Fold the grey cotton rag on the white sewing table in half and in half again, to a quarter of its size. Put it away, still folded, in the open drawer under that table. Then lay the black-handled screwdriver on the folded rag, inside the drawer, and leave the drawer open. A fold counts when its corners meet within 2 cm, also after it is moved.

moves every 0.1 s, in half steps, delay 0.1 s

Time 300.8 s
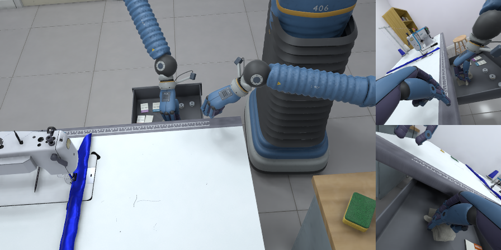C550 R474784492521597488477493403000t516531645i517549639m506538575r491533562e429664615 L507750475481596520592510539004t517472644i515439643m506467581r492468570e662712457

Rt499501500i499499501m500500496r500501498
Rm500499497r500501500
Rt499500499i500499500m500498498r500500502
Ri500500501m500497499r500499503 Lt498511497
R502494502t499500500r500499503
R502490502t499500500i500503501m500497502r500499504
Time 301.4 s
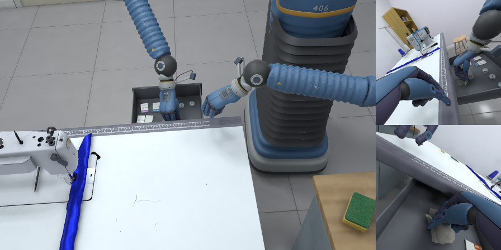C550 R473784492521597488477493403000t516529644i516549641m506538574r491534562e429664615 L507750475481596520592510539004t517472644i515439643m506467581r492468570e662712457

R502488502t499499500i500505501m500498505r500499506
R502486502i499506501r500499506
R504486503i499504500m500498505r500499504
R503486505
R501486504m500499502
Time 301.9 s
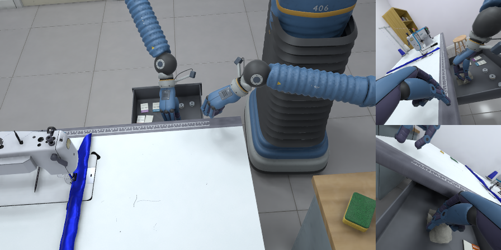C550 R474782492521597488477493403003t516527644i515555642m506535578r491532570e430662616 L507750475481596520592510539003t518471644i515439643m506467581r492468570e662712457

R500484502
R502488502
R502492502m500499502
hold
hold
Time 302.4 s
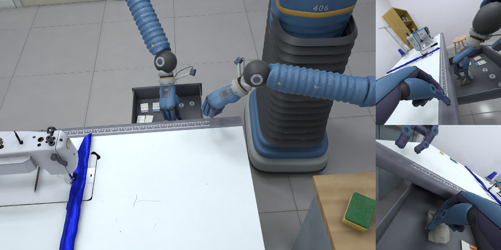C550 R474779493521597488477493403003t516527644i515555642m506535579r491531570e430661617 L507750475481596520592510539003t518471644i515439643m506467581r492468570e662712457

hold
R502492502
R502486502
R501484504 Lm500499500
R502484502
R502484502
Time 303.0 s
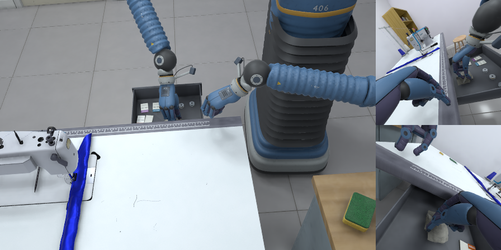C550 R473778493521597488477493403003t516527644i515555642m506535579r491531570e431659617 L507750475481596520592510539003t518471644i515439643m506467581r492468570e662712457

R504484503
R504488503
hold
hold
R497494504502508500500t499498500i500502500
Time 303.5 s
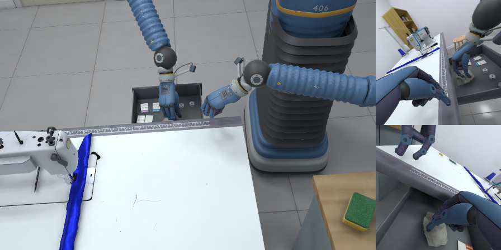C550 R474775493521597488477493403003t516527644i515555642m506535579r491531570e431657618 L507750475481596520592510539003t518471644i515439643m506467580r492468570e662712457

R495490505504516501500t499495500i500506500
R493484507506526501500t499491499i500509500
R490482508508536503500t499490499i500511500
R486482510508544503500t499491499m500500501
R486484508508546501500
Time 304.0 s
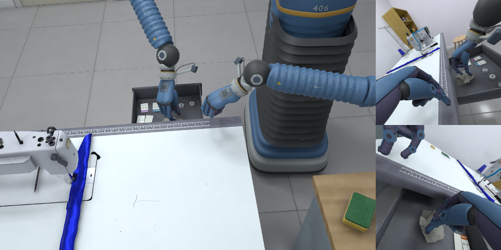C550 R471773494518598489459497409013t516521644i515565642m506534580r491531570e431658620 L507750475481596520592510539003t518471644i515439643m506467580r492468570e662712457

R482486507510544500500m500501501
R483490505513544496500
R481492503514544492500t499496499
R479494502512544492500
R477494502512544492500
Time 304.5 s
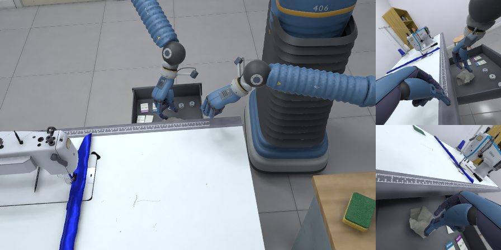C550 R466771496516598492426507433019t516517644i515568642m506534580r491531570e430662617 L507750475481596520592510539003t518471644i515439643m506467580r492468570e662712457

R477496502512544492500
R480496500512542492500
R482496501511538494500e492530476
R486496499509528496500
R492496501505518497500
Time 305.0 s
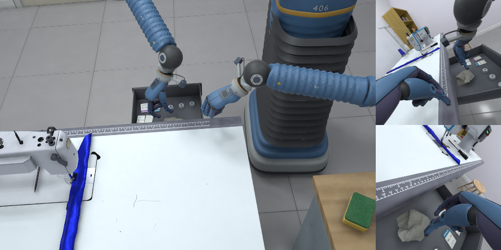C550 R460771496521598494407518468019t516517644i515568642m506534581r491531570e428666613 L507750475481596520592510539003t518471644i515439643m506467580r492468570e662712457

R496496501502510498500
R500496502t499497500m501500500
hold
hold
R500500498501500494500t498498500
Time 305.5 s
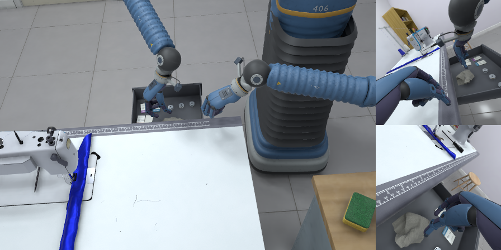C550 R459771496522597495405521477021t517515644i515568642m506534580r491531570e428668612 L507750475481596520592510539003t518471644i515439643m506467580r492468570e662713457

R499506496502502486500
R497512493504506478500
R496516489503508472500
R496518489504508468500
R496516491503506470500t499499499
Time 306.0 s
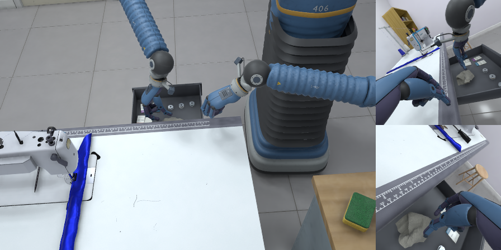C550 R459774494537593496408535481021t517515645i515568642m506534580r491531570e428669611 L507750475481596520592510539003t518471644i515439643m506467580r492468570e662713457

R499516494502504480500
R503516496502502490500
R506516499t498498499
R506516501
R504510501
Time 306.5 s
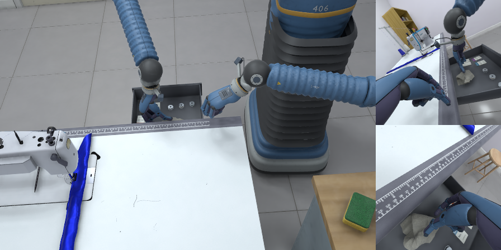C550 R460779492551586497415550485020t517516644i515568642m506534580r491531570e427671608 L507750475481596520592510539003t518471644i515439643m506467580r492468570e662713457

Rm500500501
hold
R504496503
hold
Lt497511498
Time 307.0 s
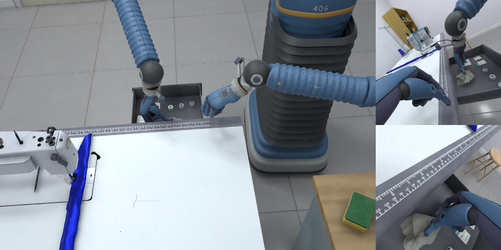C550 R460781492551586497415550485019t517517644i515568642m506534581r491531570e427671608 L507750475481596520592510539003t518471644i515439643m506467580r492468570e662713457

Rt499503499i500497500
R502498500t499505499i500496500 Lt498511498
Rt499505499i500496500
R502500502t498505499i500496500
Rt498505498i500496500
R504498501t499505498i500496500m500500501
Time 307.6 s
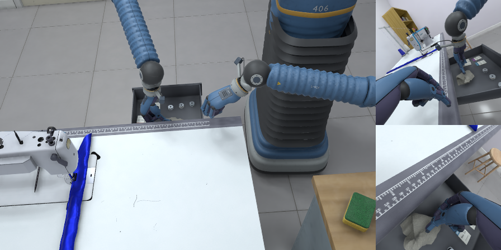C550 R460782492551586497415550485009t517525644i515564642m506535581r491531570e427671607 L507750475481596520592510539006t517474644i515439643m506467580r492468570e662713457

R504498501t499505498i500496500
R504500501t498505498i499496500 Lt498509497
R502500502t498505498i500495500
R502500502t498505499i500495500m500499499
Ri500495500
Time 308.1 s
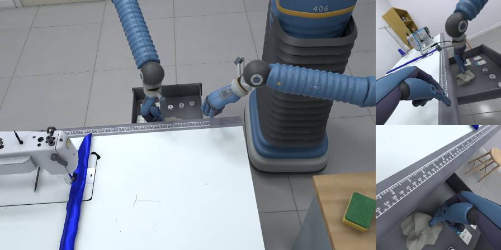C550 R460782492551586497415550485000t517540643i515558642m506535582r491531570e427671607 L507750475481596520592510539004t517472644i515439643m506467580r492468570e662713457

R504498501i500494500
R504500501i500494500
Ri500493499
Ri500491499
Rt499505500i501492497m500500499
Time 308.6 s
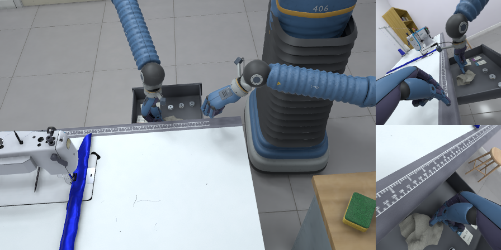C550 R461783492551586497415550485000t516540643i515554644m506534581r491531570e427672607 L507750475481596520592510539004t517472644i515439643m506467580r492468570e662713457

Rt500512498i502487494m500500496r500501497
Rt500518497i503483492r500500496
Rt500517497m500500496r500500496
Ri502486494m500500496r500501496
Rr500501496
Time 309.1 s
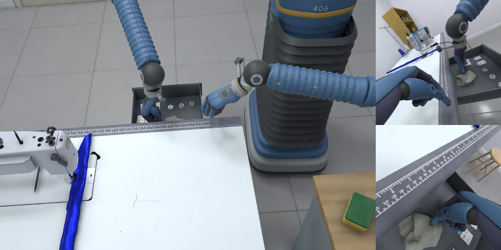C550 R461783492551586497415550485000t516541643i515550643m506535579r491532566e427672607 L507750475481596520592510539004t517472644i515439643m506467580r492468570e662713457

R501494504m500500496r500501497
R503486507m500500496r500501497
R502480511r500501497
R502478511m500500496r500501497
R502478511r500501497
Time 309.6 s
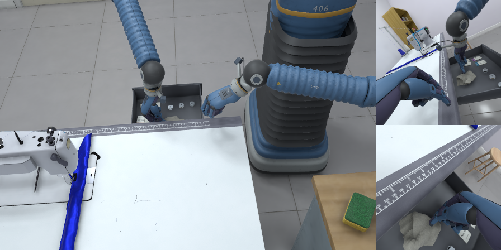C550 R461782493551586497415550485000t516541643i515550643m506535577r491534561e427671608 L507750475481596520592510539004t517472644i515439643m506467580r492468570e662713457

R502478511m500500496r500502498
R503482509
Rt500510499i502487494m500500496
Rr500500501
Rt500511499
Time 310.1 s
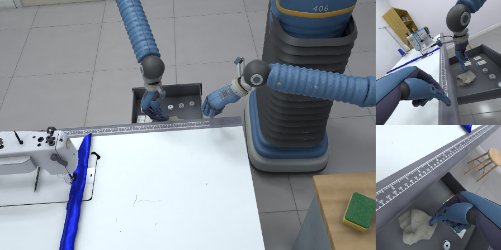C550 R461778495551586497415550485000t516540643i515550643m506535576r491536558e428668611 L507750475481596520592510539004t517472644i515439643m506467580r492468570e662713457

Rt500509499i502489495m501500496r500500499
Rt499506499i501492496m500500497r500500499
Rt499494500i500501498m500500501r500498504
Rt499482501i500512500m500500503r500499508
Rt499478501i500515501m500499504r500497511
Rm500500503r500497508
hold
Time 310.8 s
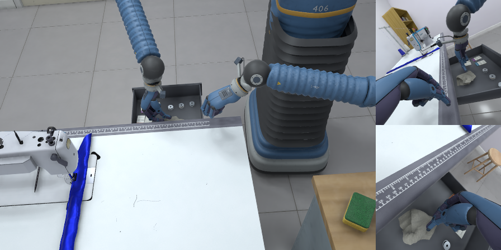C550 R461778495551586497415550485008t517525644i515563643m506532579r491533568e428668611 L507750475481596520592510539004t517472644i515439643m506467580r492468570e662713457

Ri500500499m500502501
Rt499496499m500502501
Ri500499500
Rm500501501
R502496500500500502500m500501501
R502496500499500508500
R504496499497502516500
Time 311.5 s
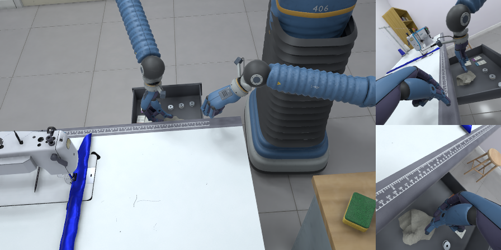C550 R461778495550587496414549485013t516521644i515565643m506533581r491531570e428668611 L507750475481596520592510539004t517472644i515439643m506467580r492468570e662713457

R509494496498502524500
R511494494499502530500t499496498
R511496494498502534500
R509496494496502532500
R509496496497502530500m500501501
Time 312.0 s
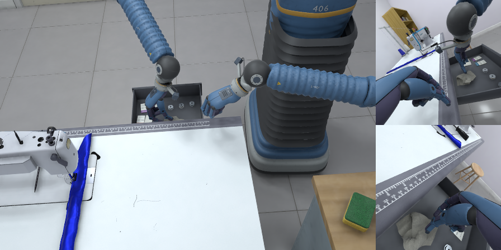C550 R461778494527596494404526486011t517523644i515565643m506534581r491531570e427671606 L507750475481596520592510539004t517472644i515439643m506467580r492468570e662713457

R509498497498502524500
R507502497499502514500
R504508499501500508500
R504514501
R504516501
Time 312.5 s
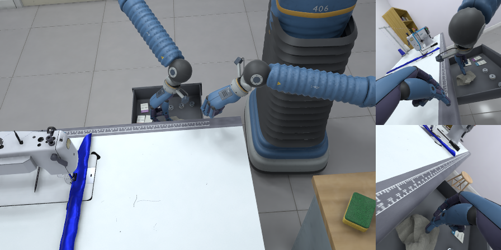C550 R462780492512599493401511486011t517523644i515565643m506534581r491531570e425676600 L507750475481596520592510539004t517472644i515439643m506467580r492468570e661713457

R504516501
R504510501
Rt499494499
R502496502
R502496502t498495499
Rm500501500
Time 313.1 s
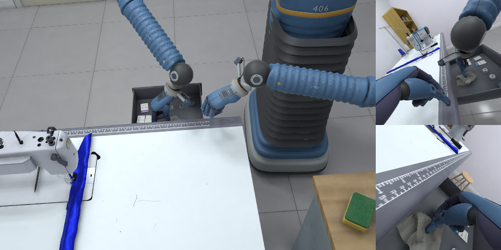C550 R462784492512599493401511487012t517522644i515565643m506534581r491531570e425678598 L507750475481596520592510539004t517472644i515439643m506467580r492468570e662713457

Lt498511497
Rt498497500m501500500
R502498500t499497500
R502500500
hold
R502498502
Rt497498500
Ri500499499
Rt497498500
hold
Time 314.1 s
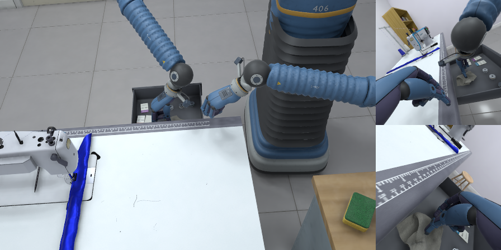C550 R462784492512599493401511486013t517520645i515564642m506533581r491531570e425678598 L507750475481596520592510539004t517472644i515439643m506467580r492468570e662713457

Rt497501499i500498500
Rt498504500i500496501
Rt498505500
Rt499505500i500495500
Rt499505500i500494500
Rt498504500i500494500
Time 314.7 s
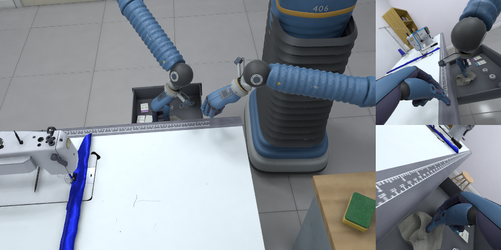C550 R462784492512599493401511487006t517525645i515558642m507534581r491531570e425678598 L507750475481596520592510539004t517472644i515439643m506467580r492468570e661713457

Rt498504500i500494500
R502498500t498504499i500494499
Ri500493499
Rt499505499i500494499
R502500502t499505500i500495500
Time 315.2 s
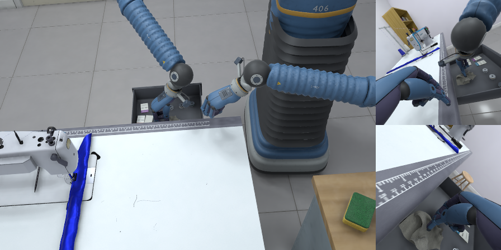C550 R462784492512599493402511486000t516529644i515549642m507535581r491531570e425678598 L507750475481596520592510539004t517472644i515439643m506467580r492468570e661713457

Ri500494500
Rt498500500i500494500
Rt498502500i500497499
Rt499508500i502492496m500500498r500501499
Rt499514499i502488494m500500496r500500496
Rt500517499i503486493r500500496
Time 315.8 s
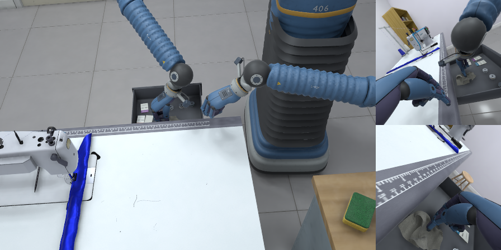C550 R462784492512599493401511487000t516528644i515545643m507535580r491532569e425678598 L507750475481596520592510539004t517472644i515439643m506467580r492468570e661713457

R502498500m500500496r500500496
Rm500500496r500501496
Rm500500496
Rm500500496r500501497
Rr500501497
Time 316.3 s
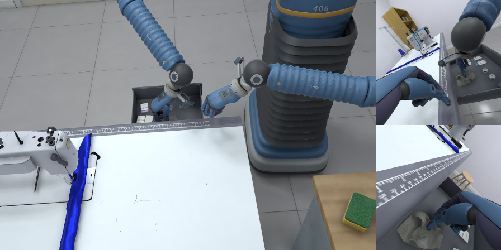C550 R462784492512599493402511487000t517529644i517545643m506535577r491532563e425678598 L507750475481596520592510539004t517472644i515439643m506467580r492468570e661713457

Rm500500496r500501497
R502496502500500498500r500501497
R499494504501500494500m501500496r500502498
R497490506502502488500m501500496
R496482509504502480500
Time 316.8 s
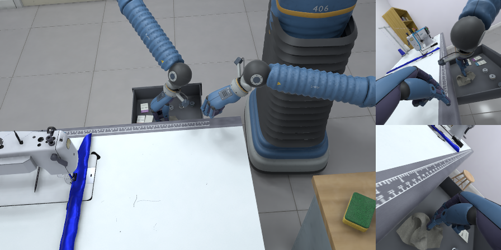C550 R462784493515599493402514487000t517529644i517545643m507535574r491535558e425677599 L507750475481596520592510539004t517472644i515439643m506467580r492468570e661713457

R494476511503502472500m500500496
R492474513503504470500
R494476513505504472500
R494482509504502478500m500500496
R497486506503500484500
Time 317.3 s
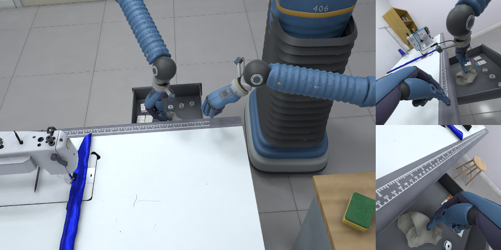C550 R462779496538593496408537491000t517530644i517545643m506535572r491535558e427670606 L507750475481596520592510539004t517472644i515439643m506467580r492468570e662713457

R499490504501500492500
Rm501501496
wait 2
Rm500501497
hold
R502496502m500501497
R503486507501500496500 L516492501500500502500
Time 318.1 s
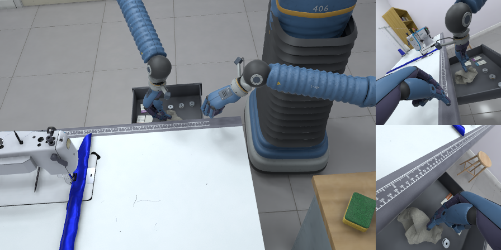C550 R461778496542591497410542491000t517530644i517545643m507537569r491535558e427669608 L507750475481596520592510539004t517472644i515439643m506467580r492468570e662713457

R504474511502500490500 L533484498497500504500
R508462514502500486500 L558476494495498503500
R507456516503498484500 L577468489493496505500
R509450516505498485500 L591468482491496506500e588492496
R513444517504500487500 L592474472488496510500e596496499
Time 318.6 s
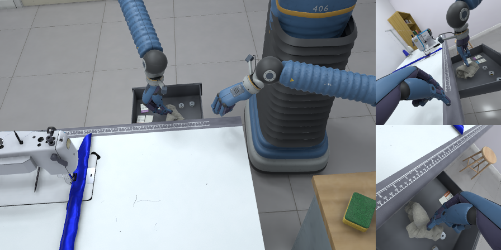C550 R463771499550586499414550491000t517530644i517545643m506537568r491535558e429665613 L518746473478596516591514540004t517472644i515439643m506467580r492468570e673712456

R514438515504502491500 L584484462485496516500e598518507
R516436511502504490500 L575496457482496523500e596544519
R519430506501504492500 L563500452481496525500e591554526
R520422502503502496500e502502511 L555506453481496525500e580556531
R523418494e498512502 L544508461484496520500
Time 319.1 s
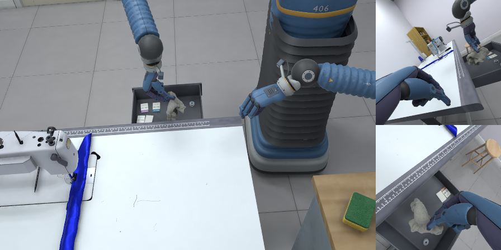C550 R467755502558581500419558495000t517530644i517545643m506537568r491535558e431661620 L538742462462592501585535540004t517472644i515439643m506467580r492468570e701719459

R527416487502500498500 L530504471489498514500
R532424471 L515500486
R537438452500502500500
R540462436499502504500 L502498500
R544484427501500504500
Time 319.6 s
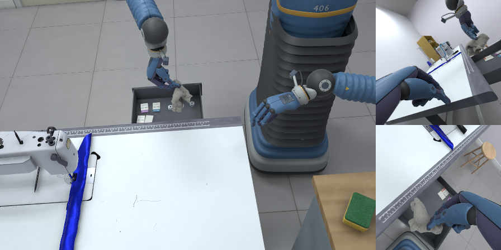C550 R474735495559581500419559496000t517530644i517545643m506537568r491535558e429665615 L544744455452587493580547538004t517472644i515439643m506467580r492468570e711726463

R544494423501500504500 L502496502500498502500
R545496421499500504500
R542498422 L502496502500500500500
R542498422499500504500
R542498422499502504500
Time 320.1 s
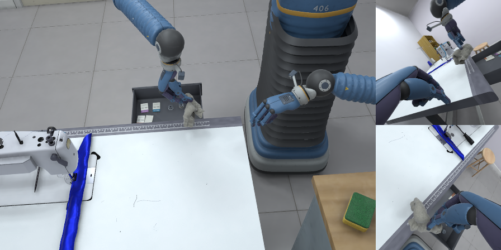C550 R485734474556583500417556496000t517530644i517545643m506537568r491535558e425683588 L544744455452587493579547538004t517472644i515439643m506467580r492468570e711727464

R543496420499502504500
R543496420499502504500
R544498423499500506500e525552393
R542498424
R542496426499500504500
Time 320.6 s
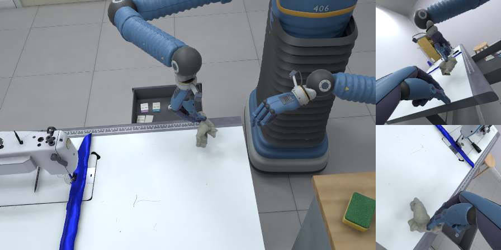C550 R496734453553585500415553497000t517530644i517545643m506537568r491535558e429700559 L544744455452587493580547538004t517472644i515439643m506467580r492468570e711726463

R533498439499502504500
R526498456 Lt498511498
R514496478498500502500
hold
hold
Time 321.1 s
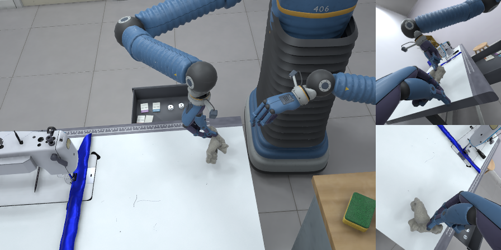C550 R503735438550586500414550498000t517530644i517545643m506537568r491535558e435706541 L544744455452587493580547538005t517473644i515439643m506467580r492468570e710726463

hold
Lt498509497
R502496500
hold
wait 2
R514508502501500496500
